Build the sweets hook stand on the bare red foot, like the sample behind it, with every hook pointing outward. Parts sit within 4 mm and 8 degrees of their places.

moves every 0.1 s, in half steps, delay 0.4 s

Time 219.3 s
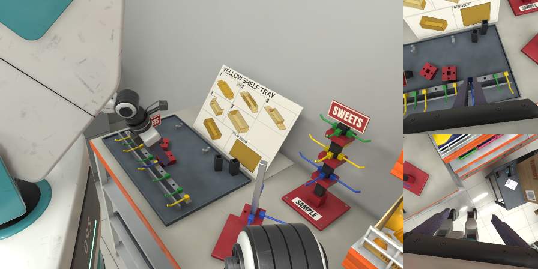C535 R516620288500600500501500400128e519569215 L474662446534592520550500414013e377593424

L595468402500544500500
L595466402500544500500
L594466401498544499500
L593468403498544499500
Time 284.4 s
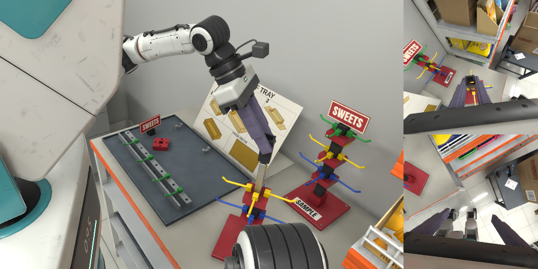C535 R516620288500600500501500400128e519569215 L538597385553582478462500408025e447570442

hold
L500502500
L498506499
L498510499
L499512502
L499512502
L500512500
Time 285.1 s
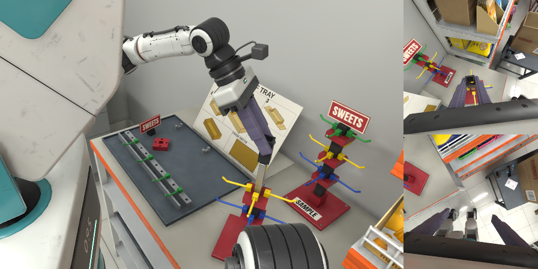C535 R516620288500600500501500400128e519569215 L538598385553582478462500408025e447571442

L500510500
L500508500
hold
L500502500
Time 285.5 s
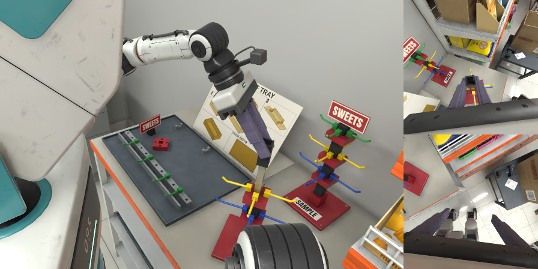C535 R516620288500600500501500400128e519569215 L538601385553582478462500408025e446572442

hold
hold
L500516500
L500536500
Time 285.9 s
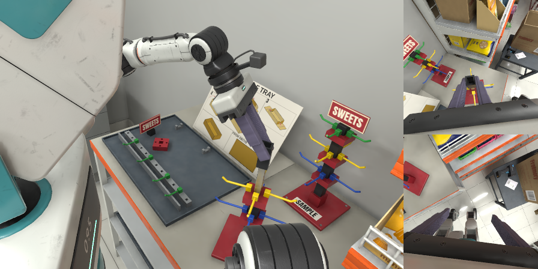C535 R516620288500600500501500400128e519569215 L538602385553582478462500408025e446572442

L500560500
L502574501
L502574501
L500564500
L500544500e489508504
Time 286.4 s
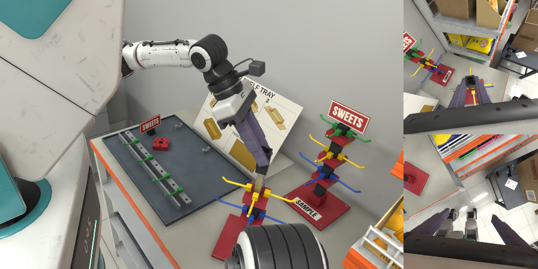C535 R516620288500600500501500400128e519569215 L538606385553582478462500408025e445573443

L500526500500500500521e492502503
L500510500e497500501
L500504500e500500500
hold
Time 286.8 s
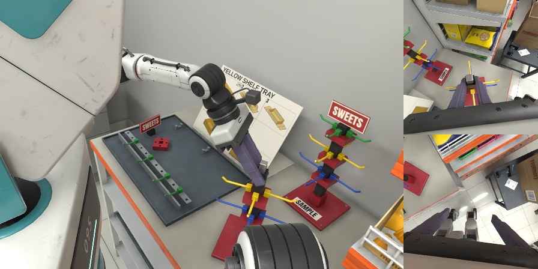C535 R516620288500600500501500400128e519569215 L538623385553582478462500408025e443578444

hold
hold
L489484504
L474470515500500500532
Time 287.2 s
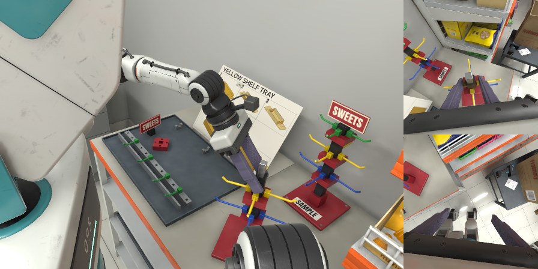C535 R516620288500600500501500400128e519569215 L538625385553582478462500408046e442578444

L450472539500498500500
L431486563500496500500
L420510583500494500500
L419528591500494500500
L417538595501492503500
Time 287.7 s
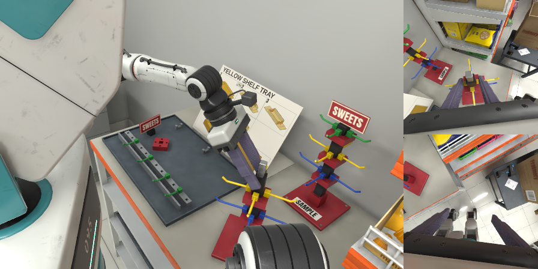C535 R516620288500600500501500400128e519569215 L536622386553582478462500408046e439578444

L418542597501492503500e383532464
L421544596501492503500e394532458
L424546598499492502500e411528454
L425548600501490503500
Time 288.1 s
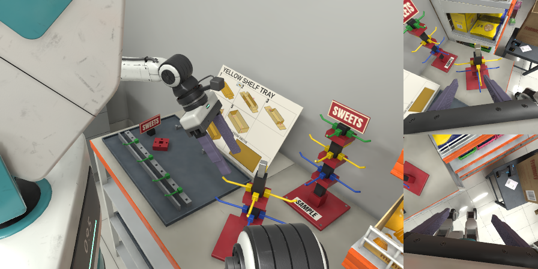C535 R516620288500600500501500400128e519569215 L519623403554582480465500406078e414584443

L429548602502490501500
L433550604502490501500
L435552605502490501500e470512474
L440554607502490501500e480520480
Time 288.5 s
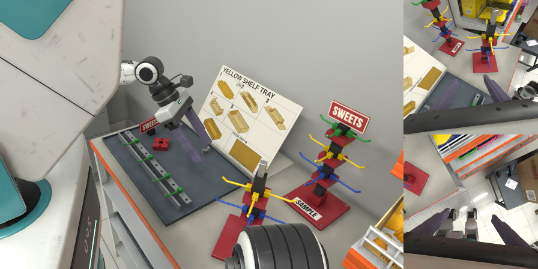C535 R516620288500600500501500400128e519569215 L502633424555582483471500404078e391591434

L444554607500488500500
L446556607500488500500
L448556608502488501500
L450556609502488501500e520516513
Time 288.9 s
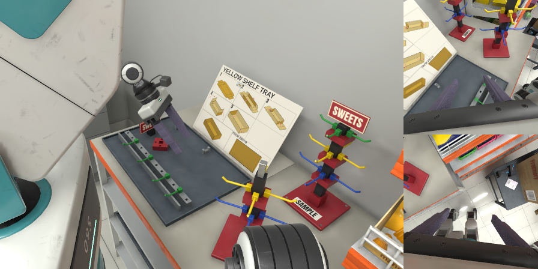C535 R516620288500600500501500400128e519569215 L486644447556582488478500402078e379593426

L451558607502488501500e529520519
L454558600502490501500
L460556587502490501500
L474548559
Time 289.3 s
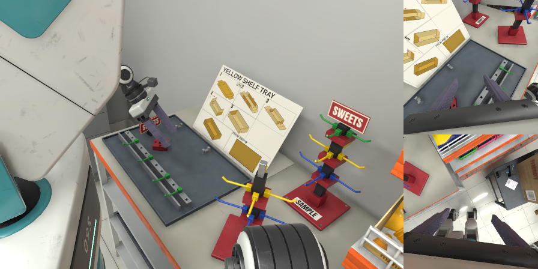C535 R516620288500600500501500400128e519569215 L474656470557582492487499401078e380596426

L489538530502496501500
L497522512
L499510502
hold
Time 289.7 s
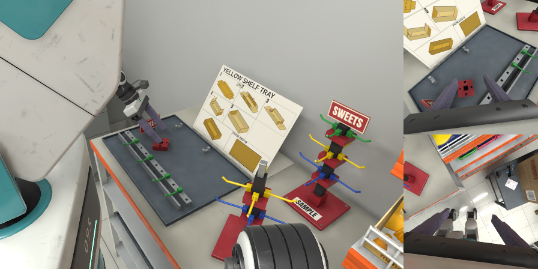C535 R516620288500600500501500400128e519569215 L464668491558582496494499400078e387600430

hold
hold
L501518503
L503534503
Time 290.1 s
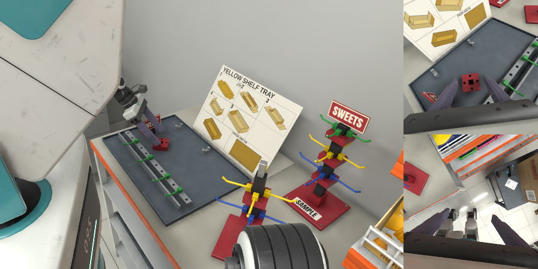C535 R516620288500600500501500400128e519569215 L462674495558582497495500400078e390602432

L504538502
L503534499500498500460
L500522500500498500460
L500510500500500500460
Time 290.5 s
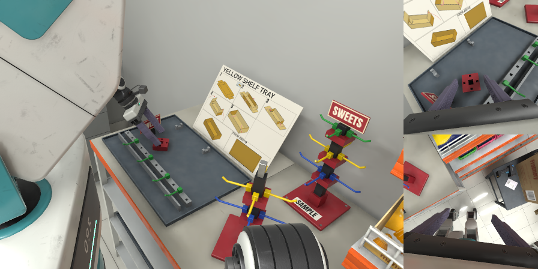C535 R516620288500600500501500400128e519569215 L462675495557582497496500400078e390602432

L500502500
L500500500500500500460
L500500500500500500490
L500500500500500500490
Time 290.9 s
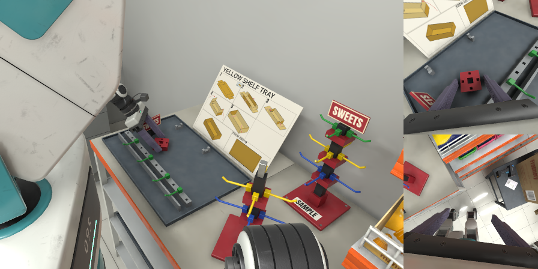C535 R516620288500600500501500400128e519569215 L463682495558582498496500400078e392605432

L500500500500500500490
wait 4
L502480496
L507458490
L521438468499504502500
L537424444500506500500
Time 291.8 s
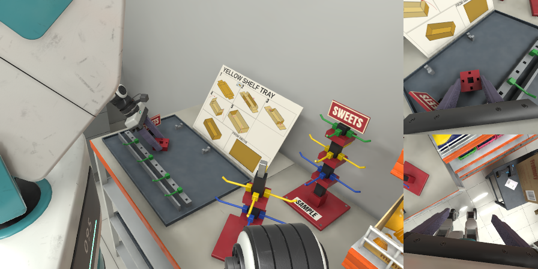C535 R516620288500600500501500400128e519569215 L463683496558582498496500400057e393605432

L550418426500508500500
L557418416498508499500
L561418411498508499500e482484490
L561418411499510497500e488490493
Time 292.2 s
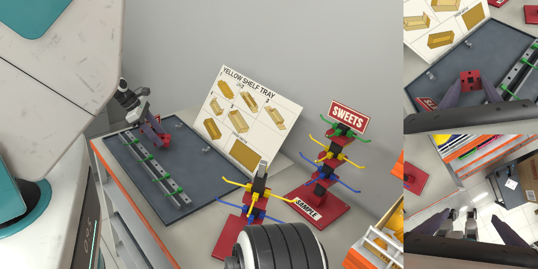C535 R516620288500600500501500400128e519569215 L466673491557582497495500400057e389601431

L559418410499510497500e501488503
L559420410498510499500e508488508
L562424409498510499500
L562426407498508499500
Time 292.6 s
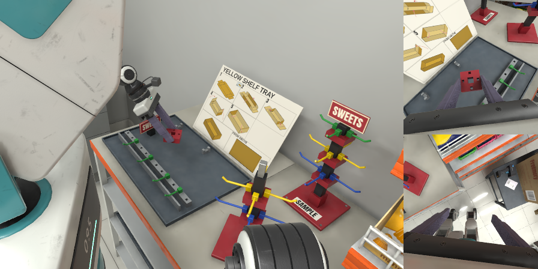C535 R516620288500600500501500400128e519569215 L477657475556582495490500400057e383596428

L563428405498508499500
L563430405498510499500e545486531
L564432404498510499500e557490534
L565436402498510499500e572486536
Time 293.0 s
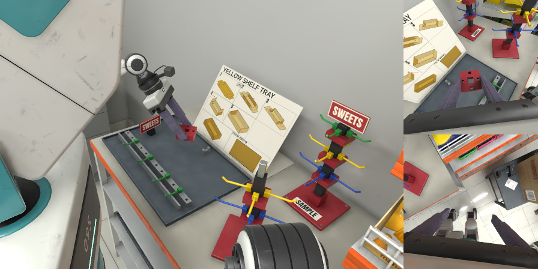C535 R516620288500600500501500400128e520569215 L492637453556582491483501402057e384593430

L567438403501510498500
L568446401498510499500
L569446397498510499500
L569448397498510499500
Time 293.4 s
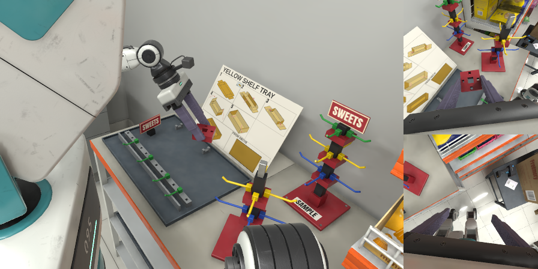C535 R516620288500600500501500400128e519569215 L505622432556582487476500403057e394589436

L569450397499510497500
L566454400499510497500e613458497
L558464412500508500500
L547478427500506500500
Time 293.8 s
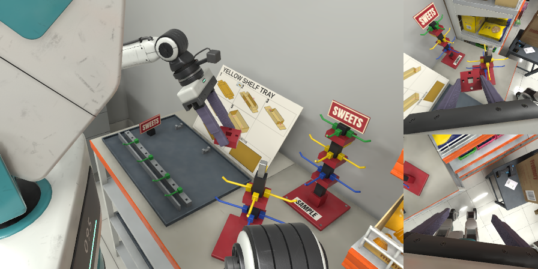C535 R516620288500600500501500400128e519569215 L520610410554582483469500405057e414583444

L529502454499504497500
L514518482499502497500
L503518497
L500510500
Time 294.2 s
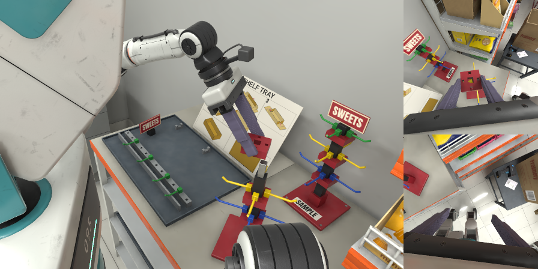C535 R516620288500600500501500400128e520569215 L533602392553582480464500407057e439575444

hold
hold
hold
hold
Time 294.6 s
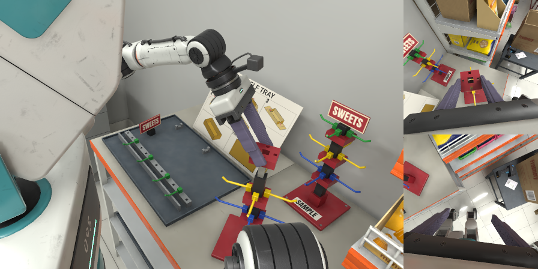C535 R516620288500600500501500400128e519569215 L537604386553582478462500408057e445574443

hold
L500502500
L500506500500502500500
L500510500
L500512500
L500512500
L500510500
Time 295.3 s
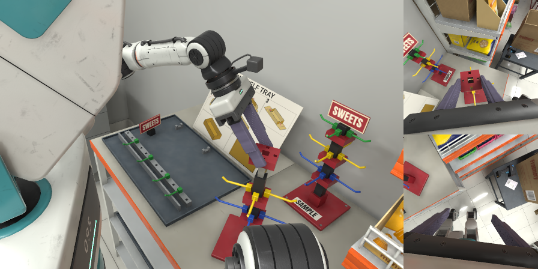C535 R516620288500600500501500400128e519569215 L537605385553582478462500408057e445574443

L500510500
L500508500
L500504500
hold
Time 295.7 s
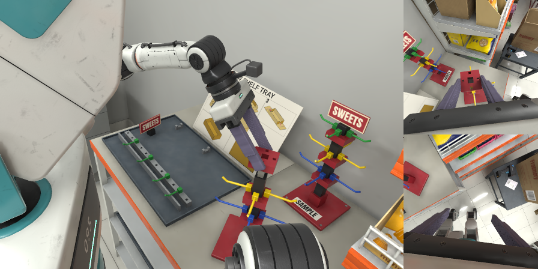C535 R516620288500600500501500400128e519569215 L537607386553582478461500408057e444575443

hold
L500520500
L500536500
L500536500
L500528500500500500521
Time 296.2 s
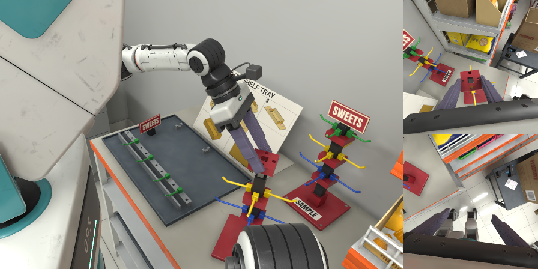C535 R516620288500600500501500400128e519569215 L537609385553582478461500408057e444576443

L500516500
hold
hold
hold
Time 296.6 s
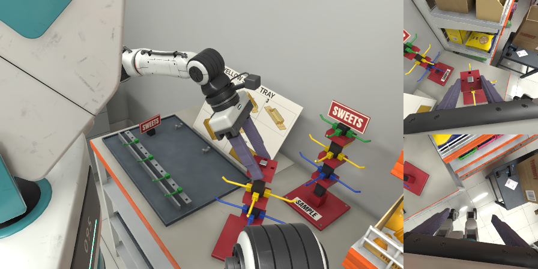C535 R516620288500600500501500400128e519569215 L537615386553582478461500408057e443577444

hold
hold
hold
L489484504
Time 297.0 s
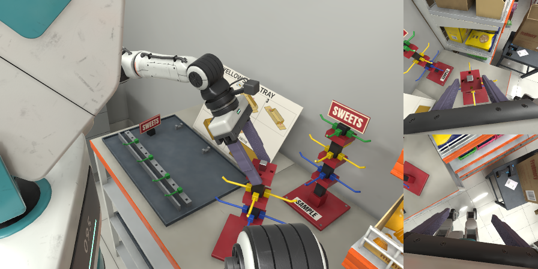C535 R516620288500600500501500400128e519569215 L537616385553582478461500408069e442578444

L477472514500498500460
L453476536500492500460
L435490559501486503460
L422514577500480504500
L419536589502476505468
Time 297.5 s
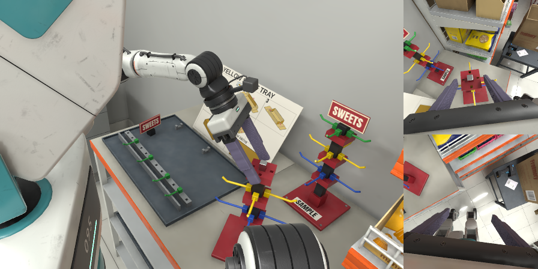C535 R516620288500600500501500400128e519569215 L536614386553582478461500408078e441578444

L420548594502476505500
L420550592501476507500e386532472
L420552592501474507500e395532465
L420552592499474506500
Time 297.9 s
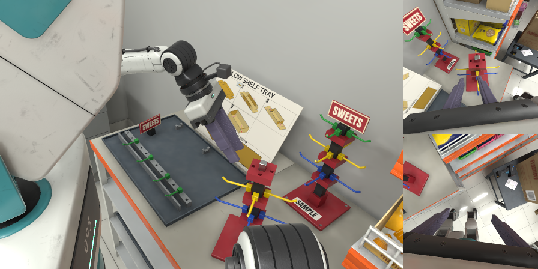C535 R516620288500600500501500400128e519569215 L523613397554582483471500404040e425581445

L420552592499474506500
L419550591501474507500e418516449
L420550592502474505500e431516448
L420550592502474505500e439510449
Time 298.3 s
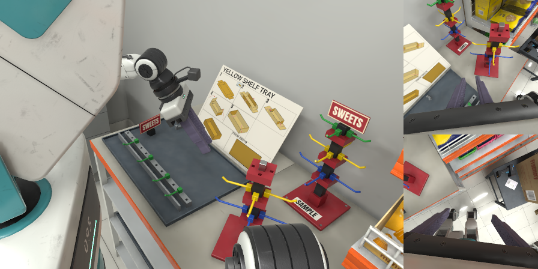C535 R516620288500600500501500400128e519569215 L504626420553585495492500400030e399587439

L419550591499474506500e450506454
L419550591499474506500e462504462
L419552591499474506500e471504467
L419550591499474506500e475506472
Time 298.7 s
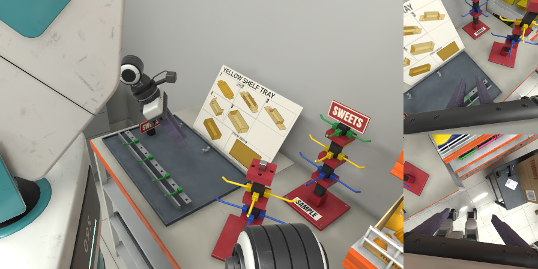C535 R516620288500600500501500400128e519569215 L488635438550586504509500400030e381591427

L419550591500474504500e482506477
L419550591500474504500e490504487
L419550591499474506500e494504493
L419550589498474505500e502508501
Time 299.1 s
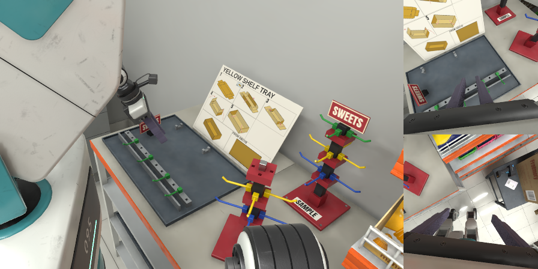C535 R516620288500600500501500400128e519569215 L468648460544589513530499405030e371593418

L427550582498476504500e507512505
L436550570500480504500e509512508
L459544548500486504500
L481536522501492503500
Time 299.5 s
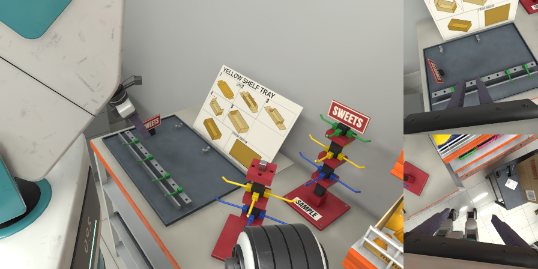C535 R516620288500600500501500400128e519569215 L450659480538590520548500412030e369594415

L494522508
hold
hold
L501500498
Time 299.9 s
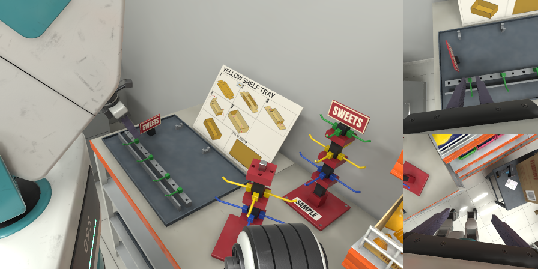C535 R516620288500600500501500400128e519569215 L438668492533591523558499419030e371597417

hold
hold
hold
L502514501
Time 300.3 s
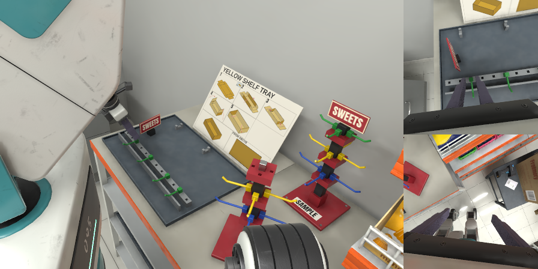C535 R516620288500600500501500400128e519569215 L438671493533591524559500419030e371597417

L502528501
L502532501
L500528500500500500470
L500520500
hold
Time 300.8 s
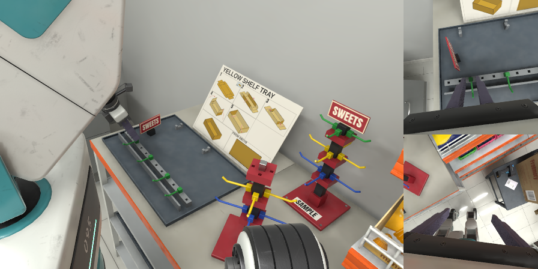C535 R516620288500600500501500400128e519569215 L438673493533591524559500419030e371597417

L502502501
hold
hold
hold
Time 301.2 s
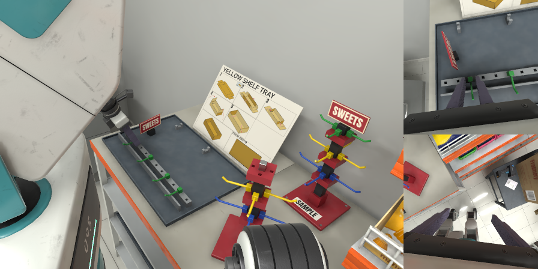C535 R516620288500600500501500400128e519569215 L438678493533591524559500419030e372599417

hold
L500482500
L503462497
L515442485500510500500e492486494
L534432467498524499500e493490495
L558434442498540499500
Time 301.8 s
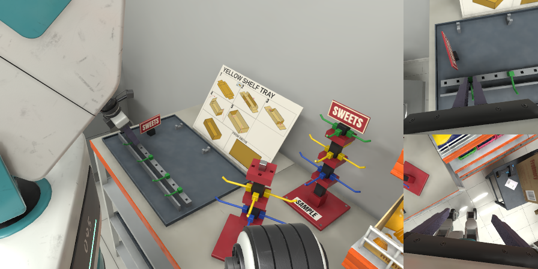C535 R516620288500600500501500400128e519569215 L438679493533591524559500419013e372599418

L578440423500554500500
L587444416500560500500
L588444414497562501500e525492528
L586444413497562501500e538492538
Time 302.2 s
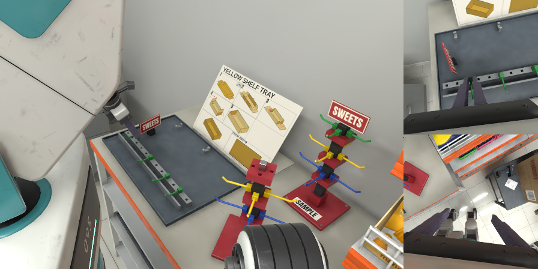C535 R516620288500600500501500400128e519569215 L442667489535591522552500415013e371596417

L586444413500562500500e543492541
L584446412500562500500e551492544
L584444412498560499500
L583444414497560501500
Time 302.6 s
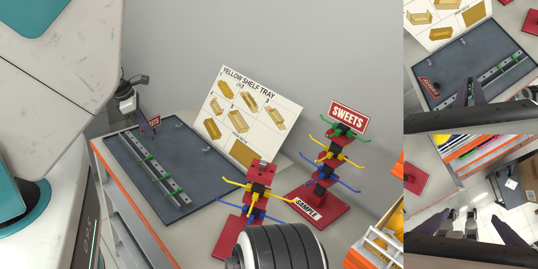C535 R516620288500600500501500400128e519569215 L459654472540592505512500401013e374593421

L582444413499562502500
L581444415500560500500
L580444417500560500500
L580444417500560500500
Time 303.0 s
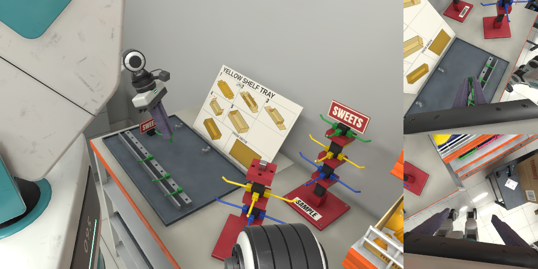C535 R516620288500600500501500400128e519569215 L478642453537592487466500406013e385591431

L580444417500560500500
L580444417501560498500
L580444417501560498500e632460499
L579444419500560500500
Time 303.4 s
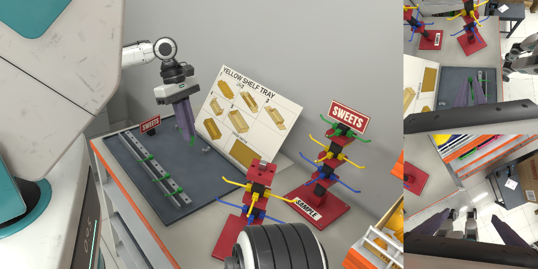C535 R516620288500600500501500400128e519569215 L496630434526592472427500432013e406586441

L579444419500560500500
L579446419501560498500
L578448423501558498500
L567458431501552498500e614460430
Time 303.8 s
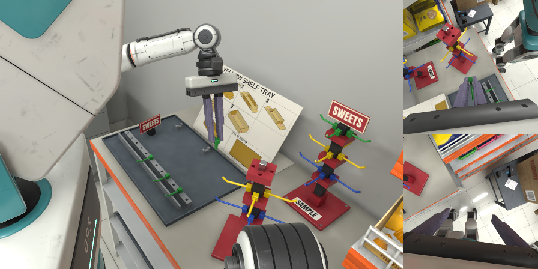C535 R516620288500600500501500400128e520569215 L511619419513592464406500466013e435578445

L555474443501542498500
L535498465501526498500
L515520485501512498500
L505520498
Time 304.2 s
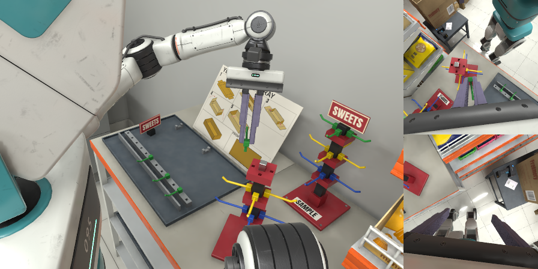C535 R516620288500600500501500400128e520569215 L531605399493592462401499517013e465569435

L502510501
hold
hold
hold
